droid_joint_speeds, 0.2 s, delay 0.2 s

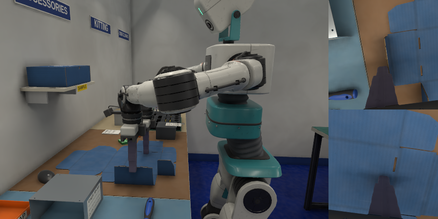R joints 77 27 -100 101 75 -77 77, 410 -86 15, 0 0 -100, 0 -100 0, 0. L joints 82 51 -96 113 81 -82 63, 408 217 78, 0 1 -100, 0 -100 -1, 0. Torso joints 389. Base. Camera 243 946 449, 8 -97 -21, -100 -8 1

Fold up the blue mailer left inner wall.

[0.00, 0.01, 0.00, 0.00, 0.00, 0.01, -0.01, 1.00, 0.01, 0.37, 0.04, 0.06, 0.04, 0.00, -0.32, 1.00, 0.000, 0.000, 0.000, 0.00]
